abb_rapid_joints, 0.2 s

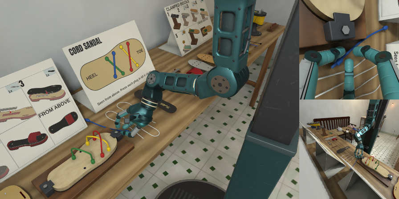R joints 8 -15 88 39 -78 7, 361 77 22, 63 24 -74, 66 -67 34, 18, tips 0 -17 152, 15 9 153, -15 9 152. Torso joints 833. Base. Camera -73 564 669, 42 -67 -62, -85 -52 -1
MoveAbsJ [8.4,-14.9,87.5,39.2,-78.4,7.1], vmax, fine, tool0;
g_MoveTo 18.0;
Set_thumb [0.0,-17.4,152.4];
Set_index [14.8,8.5,152.5];
Set_middle [-15.0,8.7,152.4];
Set_torso [832.9];
Set_base [0.0,0.0,0.0];

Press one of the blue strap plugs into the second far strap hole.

MoveAbsJ [8.4,-15.1,88.1,39.2,-78.8,7.4], vmax, fine, tool0;
Set_thumb [0.0,-17.1,152.4];
Set_index [14.7,8.3,152.7];
Set_middle [-15.0,8.5,152.5];
Set_base [-0.2,0.0,0.0];
